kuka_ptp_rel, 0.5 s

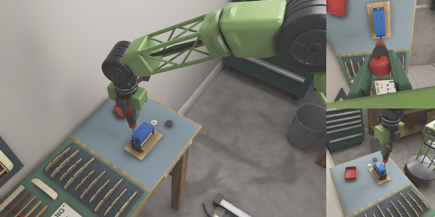R joints -2 37 86 0 57 96, 925 33 1087, 0 -1 -100, -100 7 0, 31. Torso joints 641. Base. Camera 599 541 1886, 24 -57 -79, -93 -37 -1

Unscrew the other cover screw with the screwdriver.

PTP_REL {A1 0.08, A2 -0.10, A3 0.35, A4 0.32, A5 -0.45, A6 -43.56}
GRIP(0.0)
